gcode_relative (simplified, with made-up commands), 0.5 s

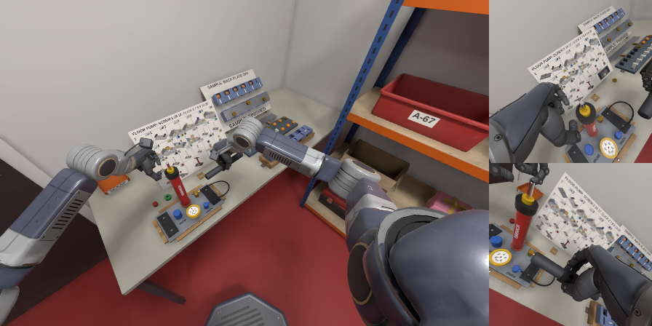R 578 -96 978, 0 0 -100, 91 42 0, 20, tips 15 28 124, 24 63 126, 6 63 125, -10 43 56, -22 42 50. L 585 125 1016, 1 -34 -94, -100 -3 0, 20, tips 17 -23 107, 17 -71 108, 6 -44 74, -10 -40 66, -22 -39 59. Base. Camera 110 -25 1498, 64 -21 -74, -31 -95 0

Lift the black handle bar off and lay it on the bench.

T1 G91 G1 X-2.4 Y-67.8 Z-92.6 A0.0 B-0.3 C1.4 S5.0
T2 G91 G1 X0.3 Y-7.0 Z-2.6 A0.0 B0.0 C0.0 S19.8
